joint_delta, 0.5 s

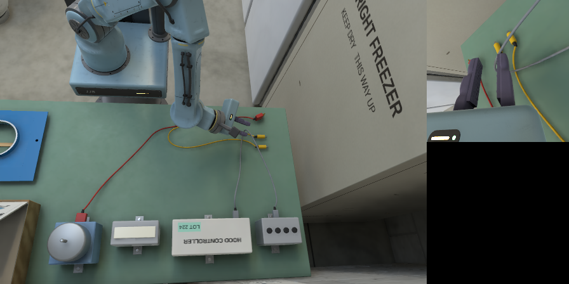R joints -58 42 -19 124 -29 -73 -112, 383 457 893, 9 90 -43, 89 -27 -37, 21. Torso joints 479. Camera 743 259 1653, -39 12 -91, 3 99 12

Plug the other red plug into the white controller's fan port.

R439506466505462474359500
